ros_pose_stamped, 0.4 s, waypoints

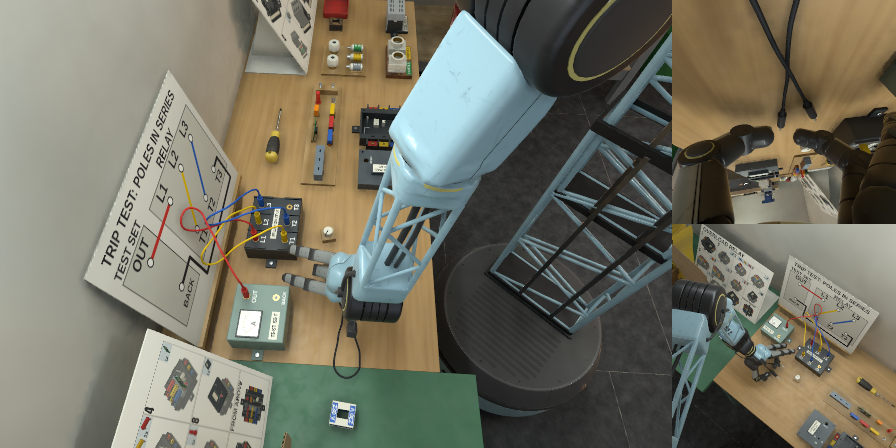R 535 -348 33, -31 -45 -84, 63 -76 17, 23, tips 0 -24 158, 30 125 157, 0 22 160, -30 124 157. Camera 845 -87 872, -38 -37 -85, -70 71 1
pose: {position: {x: 0.5347, y: -0.3479, z: 0.0335}, orientation: {x: 0.909, y: 0.304, z: -0.229, w: 0.169}}
gripper: {position: 0.0227}
thumb: {thumb_x: 0.0000, thumb_y: -0.0244, thumb_z: 0.1580}
index: {index_x: 0.0303, index_y: 0.1248, index_z: 0.1567}
middle: {middle_x: 0.0000, middle_y: 0.0216, middle_z: 0.1599}
ring: {ring_x: -0.0303, ring_y: 0.1243, ring_z: 0.1570}

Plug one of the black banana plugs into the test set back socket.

pose: {position: {x: 0.5343, y: -0.3485, z: 0.0082}, orientation: {x: 0.909, y: 0.307, z: -0.225, w: 0.172}}
thumb: {thumb_x: 0.0000, thumb_y: -0.0248, thumb_z: 0.1575}
index: {index_x: 0.0303, index_y: 0.1255, index_z: 0.1564}
middle: {middle_x: 0.0000, middle_y: 0.0217, middle_z: 0.1599}
ring: {ring_x: -0.0303, ring_y: 0.1239, ring_z: 0.1575}
